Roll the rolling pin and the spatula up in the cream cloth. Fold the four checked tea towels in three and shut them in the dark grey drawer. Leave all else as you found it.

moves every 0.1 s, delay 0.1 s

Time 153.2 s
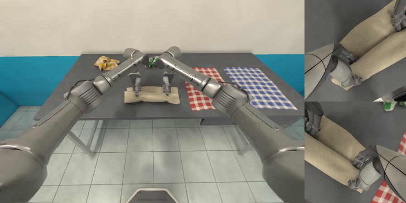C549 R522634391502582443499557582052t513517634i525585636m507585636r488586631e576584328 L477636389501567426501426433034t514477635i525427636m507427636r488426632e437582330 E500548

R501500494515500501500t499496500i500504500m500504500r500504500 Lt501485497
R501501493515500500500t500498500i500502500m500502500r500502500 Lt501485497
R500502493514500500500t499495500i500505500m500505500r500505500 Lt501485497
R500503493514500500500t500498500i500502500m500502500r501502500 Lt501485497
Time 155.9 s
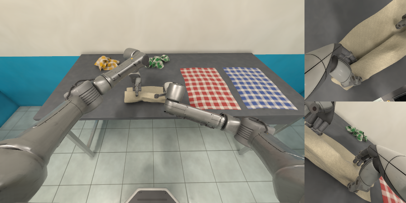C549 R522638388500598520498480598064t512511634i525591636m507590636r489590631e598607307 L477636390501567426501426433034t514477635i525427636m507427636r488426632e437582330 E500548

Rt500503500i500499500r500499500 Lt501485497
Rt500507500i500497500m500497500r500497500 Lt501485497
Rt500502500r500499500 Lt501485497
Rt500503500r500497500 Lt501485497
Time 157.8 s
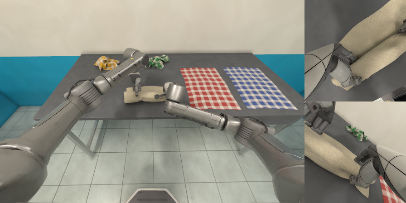C549 R522639388500598520498480598031t515530633i525577635m506578635r489576631e598607306 L477636390501567426501426433034t514477634i525427636m507427636r488427631e437582330 E500548

R499500499t500507499i499494499m500497500r500497500 Lt501486497
Rt500507499i499493499m500497500r500497500 Lt501486497
Rt500508499r500497500 Lt501486497
Rt500508498m500497500 Lt501486497
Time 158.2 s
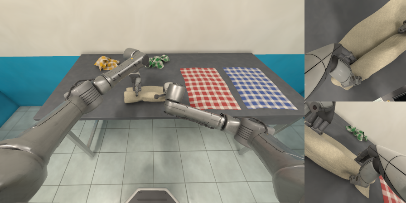C549 R522639388500598521499479598029t515531633i524576635m506575635r489573631e598607306 L477636390501567426501426433034t514477634i525426636m507427636r488427631e437582330 E500548

Rt500509498i500493499m500497500r500497500 Lt501486497
Rt500509498 Lt501486497
Rt501510498m500497499r500497500 Lt501486497
Rt501510498i499492499m500496499 L500498499500500500500t501488498
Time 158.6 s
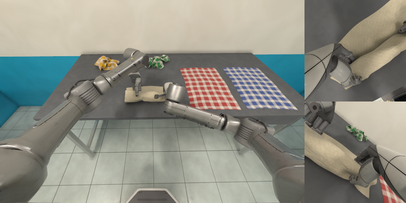C549 R522639388500598521499479598029t515530634i525575635m506574635r489572632e598607306 L477636390501567426501426433032t514475634i525426636m507428635r488427631e437582330 E500548

Rt501510498r500497499 Lt501488498
Rt501511497 Lt501488498
Rt501511497i500492498r500497499 Lt501489498
Rt501511497 Lt501489498i499509498m499503499
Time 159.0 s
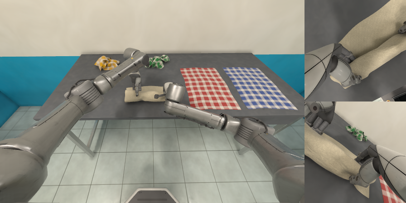C549 R522639388500598521499479598029t515530634i524575636m506574635r489571632e598607307 L477636390501567426501426433029t515473634i525427636m507428635r488428631e437581330 E500548

Rt501511497 Lt501490498
Rt501512497 Lt501490498m500503499
Rt501512497 Lt501490498
Rt501512497 L500498499502500500500t500493499i500506499m500501500r501500500
Rt501512497 L500497499505500500500t500498500i500502500m500498500r500498500
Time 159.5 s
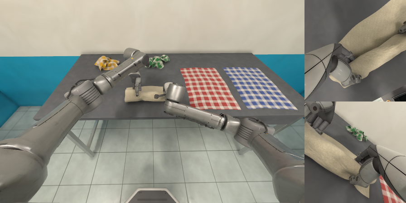C549 R522639388500598521499479598029t515530634i525575636m506574635r489571632e598607306 L477636390501567426501426433027t515472634i525427635m507429635r488428631e437581330 E500548

Rt501512497 L499496499506500500500t499504500i500495500m500493500r500493500
Rt501511497 L499496499506500500500t500502500i500499499m500497500r500498500
Rt501511497 L500496500506500500500t499504500i500497499m500496500r500497500
R500500499t501511497 L500496500505500500500t500502500m500499500
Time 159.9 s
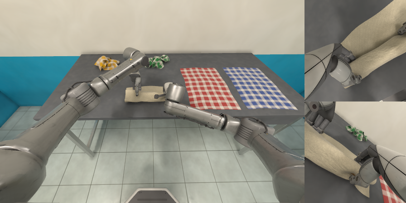C549 R522639388500598521499479598028t515530634i525575635m506573635r489571632e598607307 L477635390501573431501431427034t515474634i525423636m507424635r489424631e433584329 E500548

Rt501511497 L500497500505500499500t499505500i500496500m500495500r500495500
Rt501512497 L499497500506500499500t500502500i500498500m500498500r500498500
Rt501512498 L499497499506500500500t499504500i500496500m500495500r500496500e492500500
Rt501512498 L499497499506500500500t500502500i500499500m500498500r500498500
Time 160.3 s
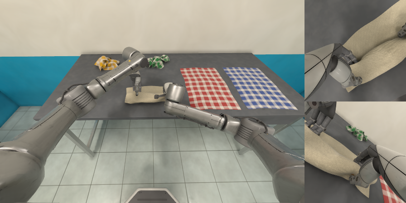C549 R522639388500598520498480598028t515529634i525573635m506573635r489571632e598607306 L477634391501578438501438422042t514478634i525420635m507420635r489420631e429586327 E500548

Rt501512498 L500499498509500500500t499504500i500496500m500496500r500495500
Rt501512497m500497499 L500500496513500500500t500502500i500499500m500499500r500498500
Rt501512497r500497500 L500500493515500500500t499504500i500496500m500496500r500496500
Rt501512497 L499500492515500500500t500501500i500499500m500499500r500499500
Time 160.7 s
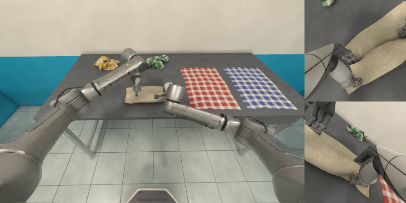C549 R522639388500598520498480598028t515529634i525573635m506573635r489571632e598607307 L477634391501586449501449414049t513481634i525417635m507417635r488416631e422589325 E500548

Rt501512497 L500502492514500500500t499504500i500496500m500496500r500496500
Rt501512497 L500502492514500500500t500501500i500499500m500499500r500499500
Rt501512497 L500502493515500500500t499504500i500496500m500496500r500496500
Rt501512497r500496498 L499502493515500500500t499507500i500493500m500494500r500493500
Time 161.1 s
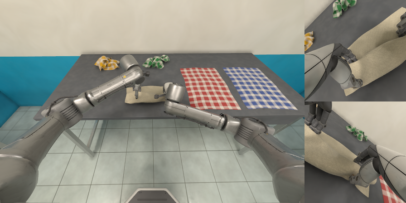C549 R522639388500598520498480598028t515529634i525573635m507573635r489571632e598607307 L477635389500595470501470405055t513484634i525414635m507413635r488413631e414596319 E500548

Rt501512497 L500503493515500500500t498510500i500490500m500491500r500490500
Rt501512497r500496499 L500503494516500500500t498509500i500491500m500491500r500491500
Rt501512497r500498499 L500504494517500500500
Rt501513497 L500504494517500500500
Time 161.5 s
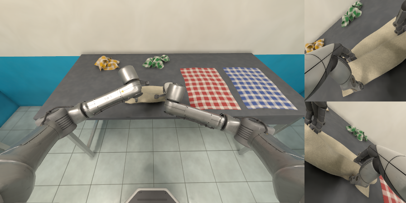C549 R522639388500598520498480598028t515529634i525573635m507573635r488571632e598607307 L477637388500600493501493400074t511494634i525404635m507404635r488403631e408602312 E500548

Rt501513497 L500503494516500500500
Rt501512497 L500503495515500500500e493512486
Rt501512497r500499500 L500502497510500500500e496506492
Rt501512497
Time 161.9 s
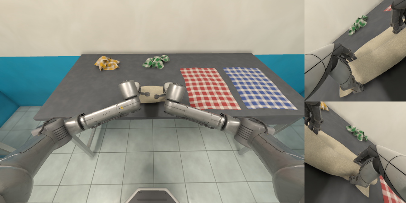C549 R522639388500598520498480598028t515529634i525573635m507573635r488571631e598607307 L477638387500598518501518402079t511496634i525402635m507402635r488401631e404609305 E500548

Rt501512497
Rt501512497
Rt501512497r500498499
Rt501512497 Li500502500m500502500r500502500
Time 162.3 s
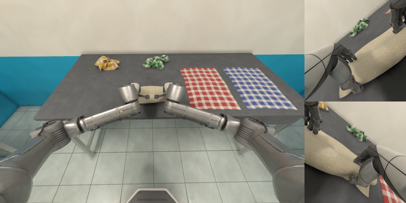C549 R522639388500598520498480598028t515529634i525573635m507573635r488572631e598607307 L477638387500598521501521402079t511497634i525402635m507402635r488401631e403609304 E500548

Rt501512497 Lm500501500r500503500
Rt501512497r500499500 L500500499t500495500i499504500m500502500r500506500
Rt501512497 Lt500500499i500501500r500501500
Rt501512497 Lt500501500i500501500
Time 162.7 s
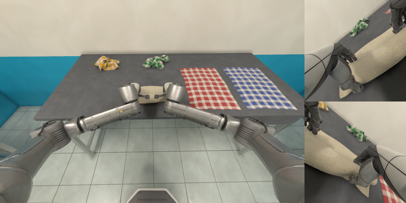C549 R522639388500598520498480598027t515529634i525573635m507573635r488572631e598607307 L477638387500598521501521402074t511495634i525405635m507403635r488406631e403609304 E500548

Rt501512497 Lt500496500i500504500m500502500r500502500
Rt501512497 Lt500491500i500506500m500503499r500506500
Rt501512497 Lt500491500i500506500m500503500r500506500
Rt501512497 L500499500t500492500i500506500m500505500r500506500
Rt501512497 L500500500t500493500i500506500m500506500r500506500
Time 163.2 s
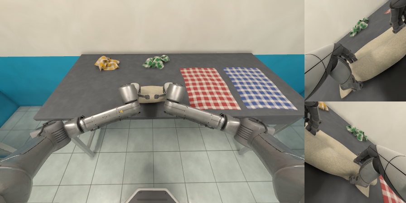C549 R522639388500598521498479598027t515529634i525573635m507573635r488572631e598607307 L477638387500598521501521402064t512489634i525410635m507406635r488410631e403609304 E500548

Rt501512497 Lt500495500r500506500
Rt501512497 Lt500497500i500503500m500504500r500506500
Rt501512497 Lt500499500i500502500m500503500
R500500499t501512497 Li500501500r500501500
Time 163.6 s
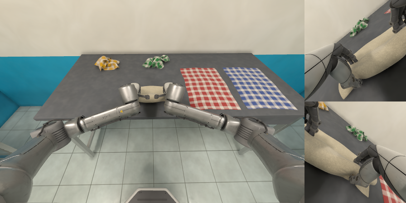C549 R522639388500598521498479598027t515530634i525573635m507573635r488572631e598607307 L477639387500598521501521402053t513483634i525416635m507413635r488417631e403609304 E500548

Rt501512497 L500500500t499502500i500497500m500499500r500496500
Rt501512497 Lt499503500i500495500m500498500r500493500
Rt501512497 Lt499503500
Rt501512497
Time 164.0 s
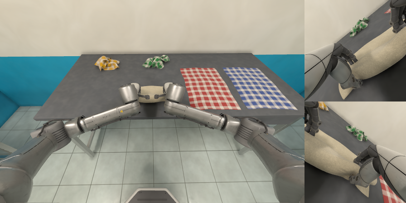C549 R522639388500598521498479598027t515530634i525573635m507573635r488572631e598607307 L477639387500598521501521402056t513485634i525413635m507413635r488413631e403609304 E500548

Rt501512497 Lt500498500i500502500m500502500r500502500
Rt501512497 Lt500495499m500501500r500505500
Rt501512497 Lt501491499i500504500m500502500r500506500
Rt501512497 Lt501490499i500504500m500502500
Rt501512497 Lt500492500i500504500m500503500r500503500
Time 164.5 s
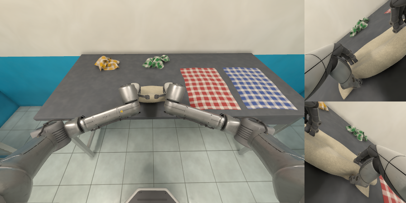C549 R522639388500598521498479598027t515530634i525573635m507573635r488572631e598607307 L477639387500598521501521402051t513481634i525415635m507414635r489416631e403609304 E500548

Rt501512497 L500500500t500494500i500504500m500503500r500503500
Rt501512497 Lt500495500i500505500m500504500r500504500
Rt501512497 Lt500495499i500505499m500504500r500505500
Rt501512497 Lt500494499i500505499m500504500r500505500
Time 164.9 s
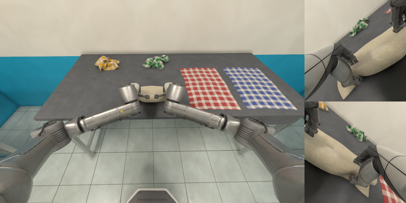C549 R522639388500598521499479598027t515530634i525574635m507573635r488571631e598607307 L477639387500598521501521402040t514475634i525419635m507418635r489420632e404609304 E500548

Rt501512497 L500501500t500494499i500505500r500505500
Rt501511497 Lt500494499
Rt501511497 Lt500494499i499505500m500503500
Rt501511497r500498500 L499503499t500493499r500504499
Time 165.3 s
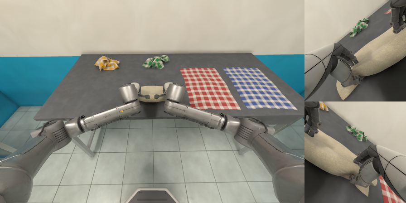C549 R522639389500598521498479598027t515530634i525574635m507573635r488572631e598607307 L477639388500598521501521402037t515474634i525421636m507420635r489422632e404609304 E500548

Rt501511497 Lt500493499r500503499
Rt501511498 Lt500492499i500505499m500503499
Rt501511498 Lt500492499r500502499
Rt501511497 Lt500492499
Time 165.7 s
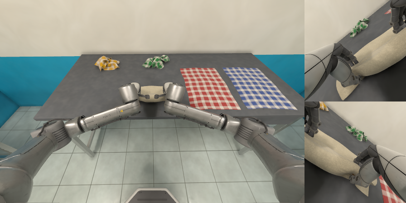C549 R522639389500598521498479598027t515531634i525574635m507573635r488571632e598607307 L477639388500598521501521402037t515474634i525422636m507421635r488422632e404609304 E500548

Rt501511497 Lt501492498
Rt501511497 Lt500493499r500501500
Rt501511497r500497499 Lt500493499m500503500
Rt501511497 L500503499t500493499
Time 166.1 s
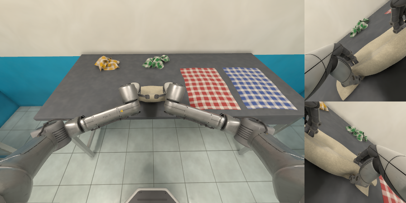C549 R522639389500598521498479598027t515531634i525574635m507573635r488571632e598607307 L477639388500598521501521402037t515474634i525422635m507421635r488422631e404609304 E500548

Rt501511497 Lt500493499
Rt501511498r500498499 Lt500492498
Rt501511498 Lt501491498i499506499
Rt501511498 Lt501491498
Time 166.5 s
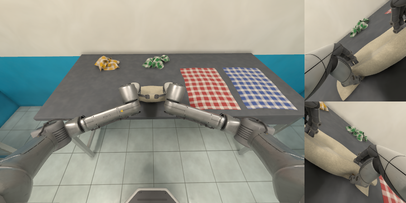C549 R522639389500598521498479598027t515531634i525574635m507573635r488571631e598607307 L477639388500598521501521402037t514474634i525422635m507421635r488422631e404609304 E500548

Rt501511497r500499500 Lt501491498
Rt501511497 Lt500493499i500505500
Rt501511497 Lt500493499
Rt501510497 Lt500493499i500505499
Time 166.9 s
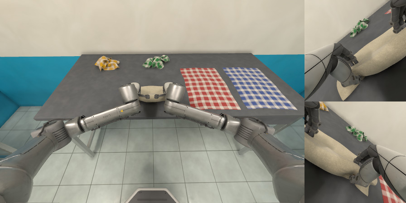C549 R522639389500598521498479598026t515531634i525574635m507573635r488571631e598607307 L477639388500598521501521402037t515474634i525422635m507421635r488422632e404609305 E500548

Rt501510497 Lt500492499i500506499
Rt501510498 Lt501491498m500504499
Rt501511498 Lt501491498
Rt501511498 Lt501491498i499506499
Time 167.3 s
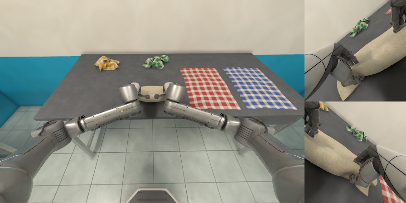C549 R522639389500598521498479598026t515531634i525574635m507573635r488571631e598607307 L477639388500598521501521402037t515474634i525422636m507421635r488422632e404609304 E500548

Rt501511497 Lt501491499
Rt501510497e495508496 Lt501491499
Rt501510497e488520489 Lt501491499
R500501499500500500500t501510497e481527484 Lt501491498
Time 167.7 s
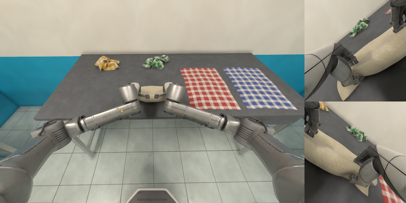C549 R522639389500598521498479598026t515531634i525574635m507573635r488571631e597608306 L477639388500598521501521402037t514474634i525422636m507421635r488422632e404609304 E500548

Rt501511498e478528483 Lt501491498
R500501500497500500500t501510498e480518491 L499502500496500500500t501491498
R500500501492501500500t501510498 L499500501491500500500t501491498
R500499503489501500500t501510497 L500499502488499500500t501491498
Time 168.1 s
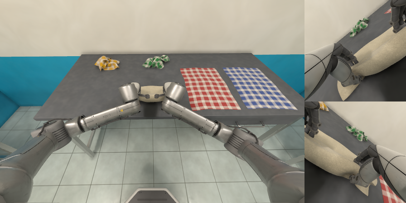C548 R522638389500598519498481598026t515531634i525574635m507573635r488571631e590618301 L477638388500598519501519402037t514474634i525422636m507421635r488422632e404609305 E500548

R500497503487500499500t501510497 L500498503488499500500t501491498
R501495503487500499500t501511497 L500497503487500500500t501491499
R501494503488500500500t501510498 L500496503487500500500t501491499
R500495503488500500500t500509498r500498500e494482518 L500496503487500500500t501492498
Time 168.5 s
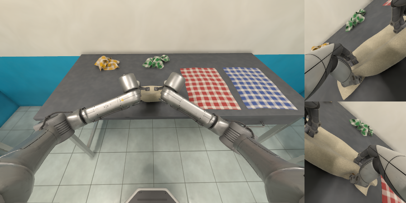C549 R522638389500600501499499600024t516533633i525573635m507573635r488571631e586614306 L477638389500600501502501400036t515474634i525422635m507422635r488422631e407604310 E500548

R500496504487500500500t500507499i499494499e494479520 L500497504487500500500t500493498i500505499r500501500
R500496505486500500500t500506499m500498500e490480520 L500498505486500500500t500495499
R500497505486500500500t500504499r500499500 L500498505486500500500t500495499r500501500
R500497506486500500500t499502499m500499500 L500498505486500500500t500494499r500501500
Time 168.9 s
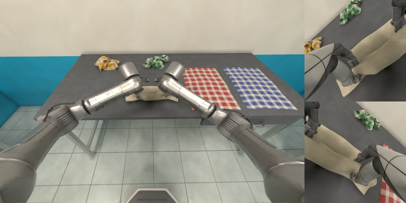C549 R522636390500598482499518598016t517538633i524571635m506570634r488569631e583606314 L477636390501598481502481402031t515471633i525425635m507423635r488423631e411598316 E500548

R500497506486500500500t499500500i500498500m500499500 L500498505486500500500t500494499m500502500r500501500
R500497506487500500500t499498501i500499500 L500498506487500500500t500495499r500501500
R500498506487500499500t499497501 L500499506487500500500t500495499i500503500m500502500r500501500
R500499506487500499500 L500499506487500500500t500495499i500503500r500501500
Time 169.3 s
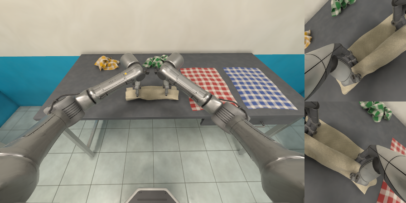C549 R522635392500592461499539592015t517538633i524568635m506569634r488568631e577599320 L477636392501592461501461408028t515469633i525426635m507424635r489424631e418592322 E500548

R500500506488500500500 L500500506488500500500t500495499m500502500r500501500
R500500506489500500500t499498501i500501501 L500501506489500500500t500495499i499503500m500502500r500501500
R500500506490500500500t499494501i501503501m500502501r500503500 L500501506490500500500t500495499m500502500r500501500
R499501506490500500500 L499502507490500500500t500494499i500503499r500501500
